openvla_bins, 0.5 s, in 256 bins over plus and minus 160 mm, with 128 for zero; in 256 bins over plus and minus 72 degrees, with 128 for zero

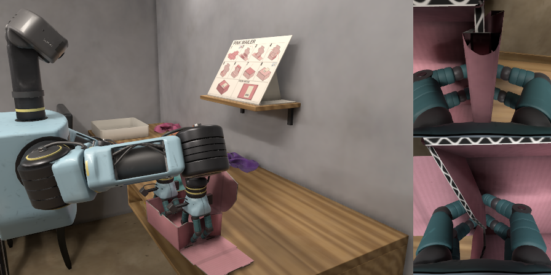R -29 293 971, 1 97 24, -55 -20 81, 0, tips 18 -8 128, 19 7 128, -19 7 128, -19 -8 128. L -137 274 1127, 1 97 24, -55 -19 81, 5, tips 19 10 108, 19 -11 107, -19 -10 107, -19 11 107. Base. Camera 528, 0 -97 -24

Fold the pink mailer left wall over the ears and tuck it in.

126 129 127 127 134 129 0 128 128 128 128 128 128 128 128 128 128 128 128 134 132 133 128 135 129 0 128 128 128 128 128 128 128 128 128 128 128 128 128 128 128
